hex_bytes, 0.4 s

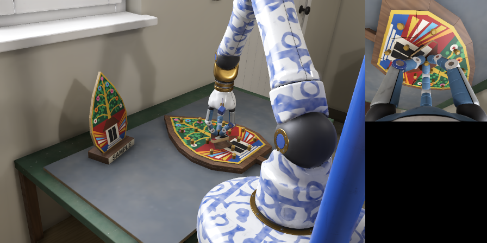R 152 557 1042, 0 100 0, -80 1 61, 7, tips 0 -11 146, 10 6 147, -10 6 147. Base. Camera 653, 3 45 89, 100 -6 0

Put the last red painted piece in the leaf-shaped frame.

6F67CE92A7F6803731FFF8008008007FA81180C800800800800800800
